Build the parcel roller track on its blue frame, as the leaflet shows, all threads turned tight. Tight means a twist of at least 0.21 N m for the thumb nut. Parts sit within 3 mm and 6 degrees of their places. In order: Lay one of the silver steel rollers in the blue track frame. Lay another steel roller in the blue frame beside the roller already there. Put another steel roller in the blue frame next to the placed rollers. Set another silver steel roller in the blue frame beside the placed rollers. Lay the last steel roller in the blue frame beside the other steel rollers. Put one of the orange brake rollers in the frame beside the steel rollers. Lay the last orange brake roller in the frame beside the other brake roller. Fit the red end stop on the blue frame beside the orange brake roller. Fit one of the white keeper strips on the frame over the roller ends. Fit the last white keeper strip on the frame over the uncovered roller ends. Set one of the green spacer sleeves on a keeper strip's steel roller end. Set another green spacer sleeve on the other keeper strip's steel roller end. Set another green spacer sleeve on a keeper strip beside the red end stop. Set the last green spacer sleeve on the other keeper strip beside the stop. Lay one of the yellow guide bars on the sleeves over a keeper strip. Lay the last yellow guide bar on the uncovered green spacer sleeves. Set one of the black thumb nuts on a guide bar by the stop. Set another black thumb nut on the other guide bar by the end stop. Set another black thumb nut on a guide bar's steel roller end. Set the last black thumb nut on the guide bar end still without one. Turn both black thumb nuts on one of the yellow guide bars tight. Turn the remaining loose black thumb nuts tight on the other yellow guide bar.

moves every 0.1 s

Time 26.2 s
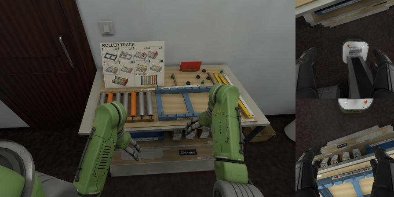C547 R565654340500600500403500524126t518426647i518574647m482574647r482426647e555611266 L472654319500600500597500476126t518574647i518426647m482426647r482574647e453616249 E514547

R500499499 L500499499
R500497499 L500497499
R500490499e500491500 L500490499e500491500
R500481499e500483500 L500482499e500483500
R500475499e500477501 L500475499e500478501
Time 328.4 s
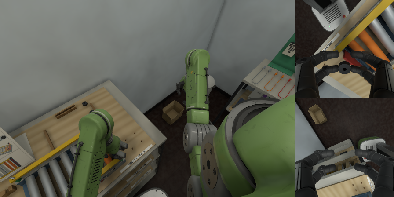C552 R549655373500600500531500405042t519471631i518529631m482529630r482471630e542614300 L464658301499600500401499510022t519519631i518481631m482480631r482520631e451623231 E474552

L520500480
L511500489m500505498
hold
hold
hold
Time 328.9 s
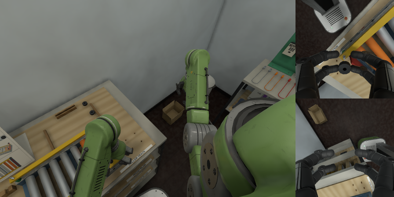C552 R549655373500600500531500405042t519471631i518529631m482529630r482471630e542614300 L469658297499600500401499510022t519519631i518481631m482480631r482520631e451623228 E474552

hold
L500506498501500500500r500495498
L500513498e499508496
L500515499501500501500e499506495
L500513499502500501500e499506496
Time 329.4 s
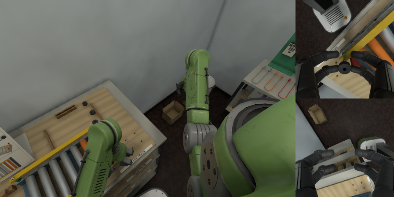C552 R549655373500600500531500405042t519471631i518529631m482529630r482471630e542614300 L469663298498600501401498510022t519519631i518481631m482480631r482520631e451625227 E474552

Re500500501 L500511499e499507497
Re500498500 L500509499e499505498
L500507499
L500507498
L500505498
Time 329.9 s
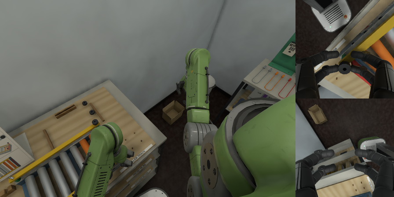C552 R550654373500600500531500405042t519471631i518529631m482529630r482471630e542613300 L469667297498600502401498510022t519519631i518481631m482480631r482520631e450627225 E474552

hold
Lm500505498r500494497
hold
Lt500503500i500497500m500502498r500497497
Lt500509500i500491500m500495498r500504498
Lt500509500i500491500m500493499r500506498
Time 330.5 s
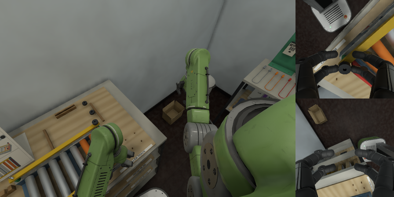C552 R550654373500600500531500405042t519471631i518529631m482529630r482471630e542613299 L469667297498600502401498510029t519523631i518478631m482479630r482521630e450627225 E474552

Lm500492499r500507499
Lm500494501r500506501
hold
L499498500
Re500501500 L496487500500499500500r500501501e500488501
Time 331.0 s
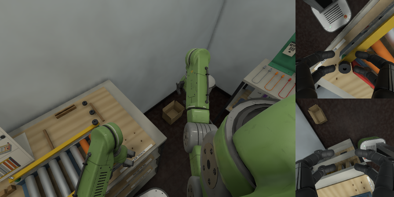C552 R549654374500600500531500405042t519471631i518529631m482529630r482471630e542613300 L469666298498600502401498510041t519529631i518471631m482471630r482529630e450627225 E474552

L491477502500497500500
L477479506500493500500
L462488511500488500500
L453494514500485500500
L450499515500485500500
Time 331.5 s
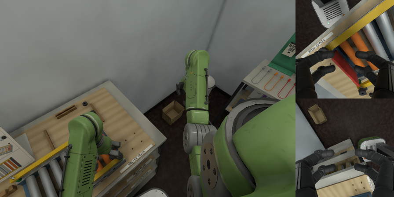C552 R549656374500600500531500405042t519471631i518529631m482529630r482471630e542615300 L452660303499600501400499492041t519529631i518471631m482471630r482529630e450623229 E474552

L450501516500485500500
L451501516500485501500
L451501515500485501500
L451501515501485501500
L450500515501485501500
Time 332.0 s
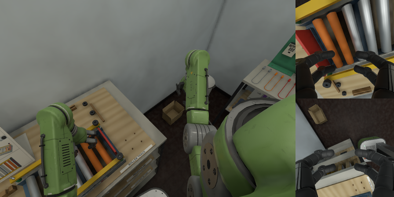C552 R550655373500600500531500405042t519471631i518529631m482529630r482471630e542615299 L426661312499600501406499465041t519529631i518471631m482471630r482529631e446623239 E474552

L451500515500485501500
L454501514500486501500
L459501512501487501500
L469500509501490501500
L479499506501493501500
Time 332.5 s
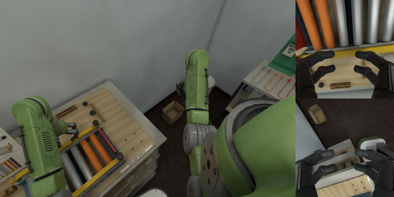C552 R550655373500600500531500405042t519471631i518529631m482529630r482471630e543615299 L406662318499600500416499445041t519529631i518471631m482471630r482529631e438622250 E474552

L490499502
hold
hold
hold
R500499499
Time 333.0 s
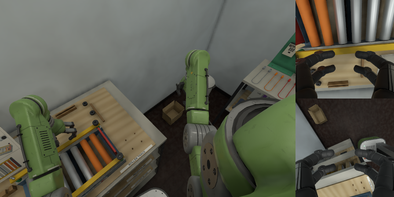C552 R550655373500600500531500405042t519471631i518529631m482529630r482471630e542615299 L404661319498600501417499444041t519529631i518471631m482471630r482529631e437622252 E474552

Le500489500
Le500489500
L500500499
B501497498
B504489493
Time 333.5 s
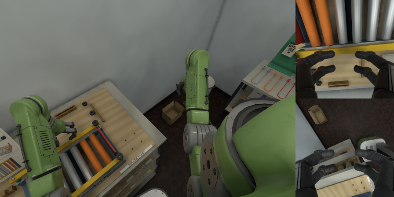C552 R550655374500600501531500405042t519471631i518529631m482529630r482471630e542615300 L404662319498600501417499444041t519529631i518471631m482471630r482529631e437621252 E474552

B507478485
B510466478
B513456471
B516448466
B517443462
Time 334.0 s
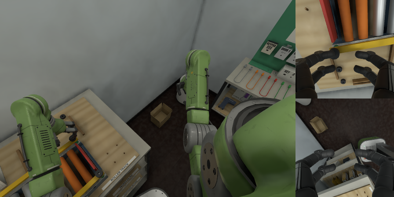C552 R550656374500600500531500405042t519471631i518529631m482529630r482471630e540615298 L405662319498600501417499444041t519529631i518471631m482471630r482529631e435621249 E474552

B517441461
Le499494500 B517443462
B516446464
B514452467
B512459473
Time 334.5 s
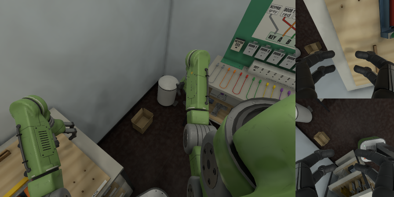C552 R549656373500600500531500405042t519471631i518529631m482529630r482471630e539615297 L404661318498600500417498444041t519529631i518471631m482471630r482529631e434620248 E474552

B509470480
B506481487
hold
hold
hold
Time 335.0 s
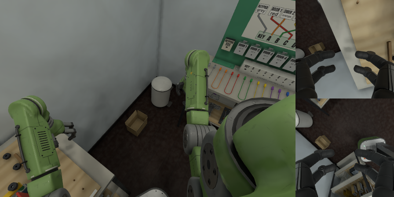C552 R549656372500600500531500405042t519471631i518529631m482529630r482471630e541615298 L403661318498600500417498444041t519529631i518471631m482471630r482529631e435620250 E474552

hold
hold
hold
hold
hold
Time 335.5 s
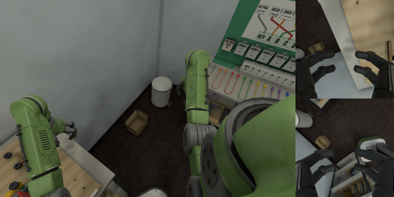C552 R550656373500600500531500405042t519471631i518529631m482529630r482471630e542615299 L404662319498600500417499444041t519529631i518471631m482471630r482529631e436620251 E474552

hold
hold
hold
E509500
E533500
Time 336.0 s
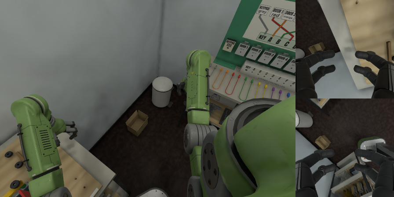C552 R552655373500600500529500404042t519471631i518529631m482529630r482471630e544615299 L405662321498600501416499445041t519529631i518471631m482471630r482529631e437620253 E475552

E567500
E601500
E625500
E633500
E626500
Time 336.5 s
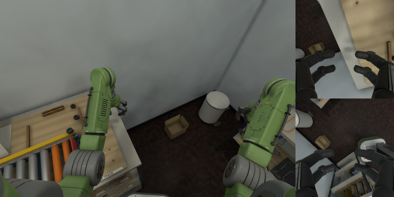C552 R617655324500600500474500403042t519471631i518529631m482529630r482471630e571615266 L465661358499600502400499498041t519529631i518471631m482471630r482529631e456620283 E507552

E602500
E567500
hold
hold
hold
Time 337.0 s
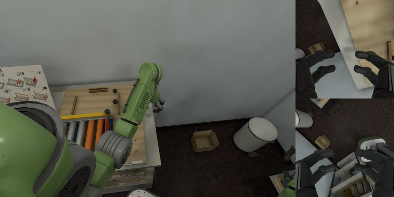C552 R638655286500600500447500415042t519471631i518529631m482529630r482471630e577615244 L503662362499600502404499527041t519529631i518471631m482471630r482529631e472620294 E524552

hold
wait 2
L487504506500507500500
L473508513500515500500
L461512519500522500500
L455515522500526500500
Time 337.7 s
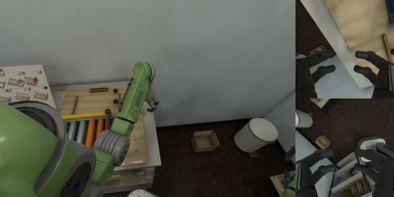C552 R638655286500600500447500415042t519471631i518529631m482529630r482471630e577615244 L496664366499600502409499541041t519529631i518471631m482471630r482529631e469621295 E524552

L452517523500528500500
L451516524500528500500
L451515524500528501500
L452515524500529501500
L453516524500529500500
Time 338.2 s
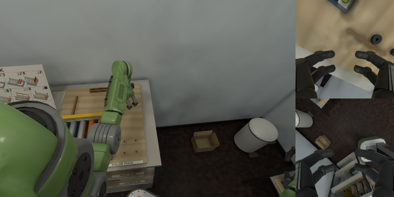C552 R638655285500600500447500415042t519471631i518529631m482529630r482471630e577615244 L469673380500600500445500583041t519529631i518471631m482471630r482529631e462620304 E524552

L453515524500528500500
L455514522501526500500
L459513520501524501500
L468510515501518501500
L478506510501512501500
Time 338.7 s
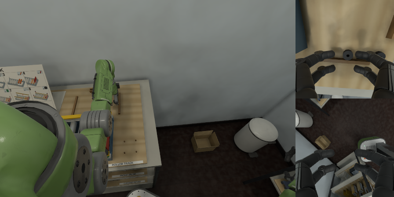C552 R638655285500600500447500415042t519471631i518529631m482529630r482471630e577615243 L447681391501600499486501599041t519529631i518471631m482471630r482529631e455616315 E524552

L490502504501507500500
L497499501
L500499499
hold
hold
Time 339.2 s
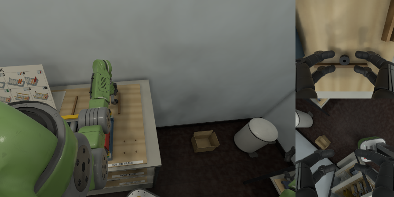C552 R638655285500600500447500415042t519471631i518529631m482529630r482471630e577615243 L444682393501600500492500600041t519529631i518471631m482471630r482529631e453616316 E524552

hold
L501500499
hold
hold
hold
L500507498500500501500
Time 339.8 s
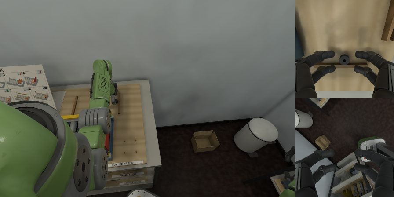C552 R638655285500600500447500415042t519471631i518529631m482529630r482471630e577615243 L445682393500600500492500600041t519529631i518471631m482471630r482529631e453616316 E524552

L499516498
L499518498
L499513499
L500506499
L500501499
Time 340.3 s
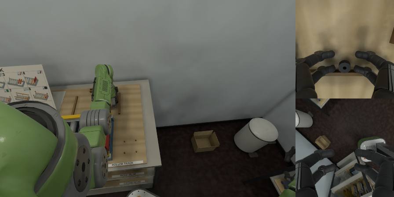C552 R638655285500600500447500415042t519471631i518529631m482529630r482471630e577615243 L444689392500600500492500600041t519529631i518471631m482471630r482529631e454618316 E524552

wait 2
L500500499t500495500i500505500m500504501r500495500
L500501499
Lt500495500i500505500m500505500r500495500
L500500499i500505500m500505500r500495500
Li500505500m500505500r500495500
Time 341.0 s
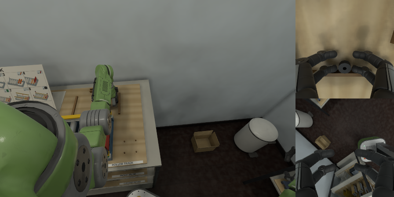C552 R638655285500600500447500415042t519471631i518529631m482529630r482471630e577615243 L444690393500600500492500600030t519523631i518477631m482476631r482524630e454618316 E524552

Lt500498500m500504500
Lt500497500m500503500
Lt500501499m500502499
L499498499t500498498i500507497m500508497r500493497
L499488499t500494496i500513493m500515493r500486493
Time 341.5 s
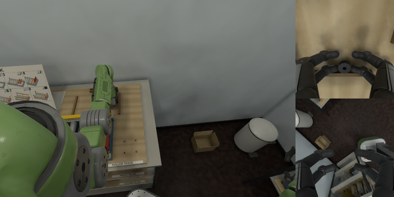C552 R638655285500600500447500415042t519471631i518529631m482529630r482471630e577615243 L444690393500600500492500600025t519522630i518481631m482479631r482521631e454618316 E524552

L496477497500498500500t500490495i500516491m500518490r500482490
Re501501501 L481473489500494500500t500500502i500494503m500501500r500499501e493491492
L465475481500489500500m500500501
L455479477500486500500i500488506
L452482476500485500500m500501499r500498499
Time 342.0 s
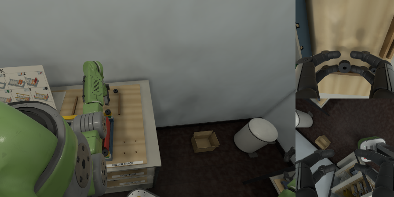C552 R638656285500600500447500415042t519471631i518529631m482529630r482471630e577616243 L432679386500600500479500598020t519519630i518482630m482479632r482521632e449617311 E524552

L452483476500485500500
L452483476499484500500r500497499
L452484476499484500500m500502499r500497499
L452485475499485500500m500503499
L452487475499485501500
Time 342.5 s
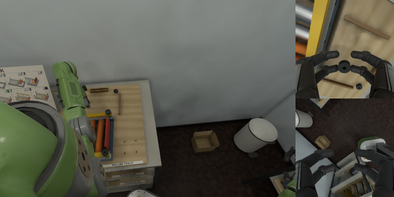C552 R638656285500600500447500415042t519471631i518529631m482529630r482471630e577616243 L407670374500600500452500588023t519519631i518481630m482479631r482521631e440615305 E524552

L451489475499484501500r500497498
L451490475500484501500m500504499
L451490475500485500500
L451491474500485500500r500497499
L451491474500484500500r500496499
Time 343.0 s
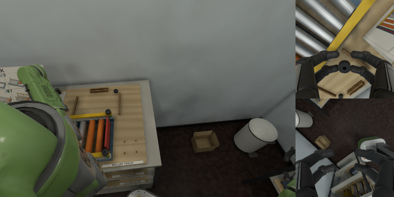C552 R638656285500600500447500415042t519471631i518529631m482529630r482471630e577616244 L383666363500600500431500573023t519519631i518481630m482479631r482520631e429612302 E524552

L452491475500484501500m500504498
L452491475500485501500
L454491476499485501500m500505498
L459491478499486501500
L468493483500490501500
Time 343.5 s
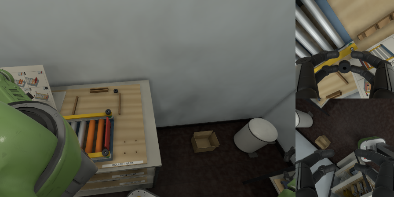C552 R639656286500600500447500415042t519471631i518529631m482529630r482471630e578616244 L357661349500600499412500548023t519519631i518481630m482480631r482520631e416607301 E524552

L479495488500494500500r500495498
L490497494500497500500
L498498497
Lm500505498
hold
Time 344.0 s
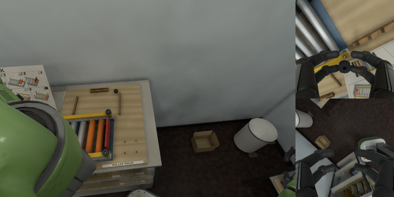C552 R639656286500600500447500415042t519471631i518529631m482529630r482471630e578616244 L351660346500600499410501543023t519519631i518481630m482480631r482520631e412605301 E524552

hold
L500499499
L500502499501500501500r500494498
L500508499m500506498
L500511499501500501500
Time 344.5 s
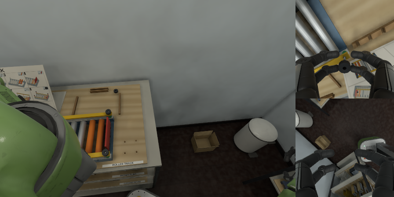C552 R639656286500600500447500415042t519471631i518529631m482529630r482471630e578616244 L351663346499600500410500543023t519519631i518481630m482480631r482520631e413606300 E524552

L500510499501499501500
L500509499
L501508499501500501500r500494497
L500506499
L501506498
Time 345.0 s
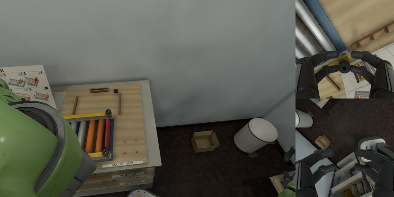C552 R639656286500600500447500415042t519471631i518529631m482529630r482471630e578616244 L350667346498600501410498543023t519519631i518481630m482480631r482520630e413609300 E524552

L501505498
hold
L500500499
hold
hold
